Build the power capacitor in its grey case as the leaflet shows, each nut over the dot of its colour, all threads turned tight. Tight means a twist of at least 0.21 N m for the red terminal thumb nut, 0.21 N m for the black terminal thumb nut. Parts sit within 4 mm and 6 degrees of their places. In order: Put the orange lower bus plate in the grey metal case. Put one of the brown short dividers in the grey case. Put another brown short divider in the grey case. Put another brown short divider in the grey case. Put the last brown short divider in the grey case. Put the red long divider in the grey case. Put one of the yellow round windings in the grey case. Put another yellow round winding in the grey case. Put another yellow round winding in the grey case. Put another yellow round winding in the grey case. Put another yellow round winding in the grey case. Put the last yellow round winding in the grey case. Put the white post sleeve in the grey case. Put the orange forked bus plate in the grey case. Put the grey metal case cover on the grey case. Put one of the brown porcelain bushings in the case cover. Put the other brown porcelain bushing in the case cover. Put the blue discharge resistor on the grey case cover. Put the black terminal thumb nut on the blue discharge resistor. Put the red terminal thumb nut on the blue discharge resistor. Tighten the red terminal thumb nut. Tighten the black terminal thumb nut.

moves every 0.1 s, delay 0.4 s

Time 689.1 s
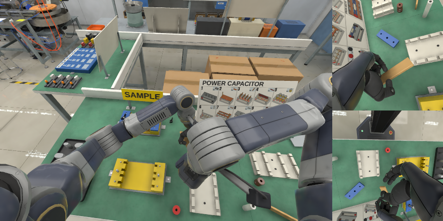C549 R527611291544571555448570450025t515527624i524567625m507567625r490540566l479539560e584557310 L525640321463586465412456484013t517472607i517435608m506455562r490457556l478458551e452608311 E506550

R506513509
R506512508
R506512509
R507512510
R507511508
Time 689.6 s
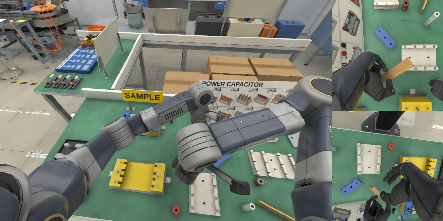C549 R527620297543570557452571449026t515526624i524567625m507567625r490540566l479539560e586562309 L529637316455574450424438478013t516472607i517435608m506455562r490457556l478458551e461604314 E506550

R504506504
L499500499499500500500
R499500499
hold
R499500499499500501500
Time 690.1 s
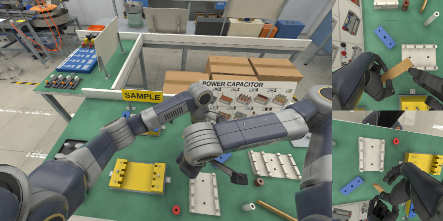C549 R531625301543570557452571449026t515526624i524567625m507567625r490540566l479539560e592564306 L529637316455574450424439478013t516472607i517435608m506455562r490457556l478458551e461604314 E506550

R501500500498502506500
R502500502497504511500
R503502503498504510500
R504504503499503507500
R503505504 L499499499
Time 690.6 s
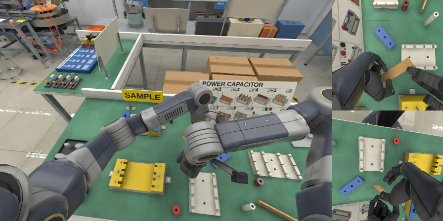C549 R531626301541573555448568448026t515526624i524567625m507567625r490540566l479539560e596565304 L529637316455573449424439479013t516472607i517435608m506455562r490457556l478458551e461604313 E506550

R502506504
R501504502
hold
hold
R500501500t500505500i500496500m500496500
